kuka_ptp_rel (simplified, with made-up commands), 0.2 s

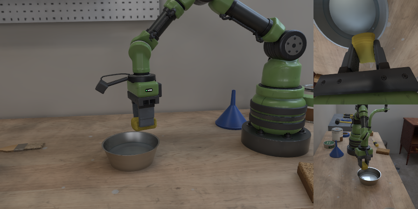R joints 41 53 85 -13 49 -28, 281 -247 99, -1 0 -100, -43 -90 0, 32. Camera 701 177 300, -72 -64 -26, -66 75 -2

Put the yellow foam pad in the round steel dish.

PTP_REL {A1 -1.81, A2 7.44, A3 -9.24, A4 -0.64, A5 2.16, A6 1.16}
GRIP(30.2)
